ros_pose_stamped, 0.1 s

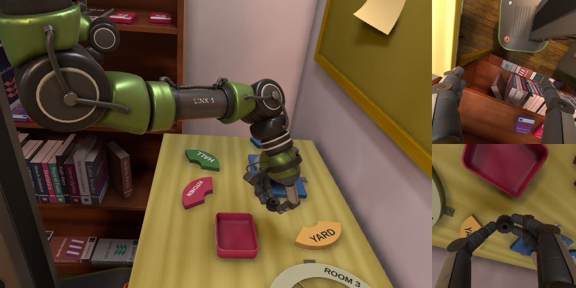R 483 -170 873, 12 11 -99, -37 93 6, 23, tips 0 -20 145, 12 20 147, -12 20 146. L 106 221 913, 10 0 -100, -100 0 -10, 126, tips 0 75 145, 12 -74 147, -12 -74 147. Camera 174 -642 1339, 28 81 -51, 96 -28 7
right_pose: {position: {x: 0.4825, y: -0.1700, z: 0.8734}, orientation: {x: -0.184, y: 0.979, z: 0.044, w: 0.069}}
right_gripper: {position: 0.0229}
right_thumb: {thumb_x: 0.0000, thumb_y: -0.0202, thumb_z: 0.1451}
right_index: {index_x: 0.0115, index_y: 0.0201, index_z: 0.1467}
right_middle: {middle_x: -0.0115, middle_y: 0.0196, middle_z: 0.1462}
left_pose: {position: {x: 0.1065, y: 0.2211, z: 0.9128}, orientation: {x: -0.706, y: 0.707, z: -0.035, w: 0.034}}
left_gripper: {position: 0.1261}
left_thumb: {thumb_x: 0.0000, thumb_y: 0.0752, thumb_z: 0.1454}
left_index: {index_x: 0.0115, index_y: -0.0741, index_z: 0.1465}
left_middle: {middle_x: -0.0115, middle_y: -0.0741, middle_z: 0.1465}

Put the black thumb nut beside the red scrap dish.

right_pose: {position: {x: 0.4547, y: -0.1670, z: 0.8736}, orientation: {x: -0.009, y: 0.989, z: 0.099, w: 0.110}}
right_gripper: {position: 0.0083}
right_thumb: {thumb_x: 0.0000, thumb_y: -0.0148, thumb_z: 0.1430}
right_index: {index_x: 0.0115, index_y: 0.0161, index_z: 0.1452}
right_middle: {middle_x: -0.0115, middle_y: 0.0154, middle_z: 0.1450}
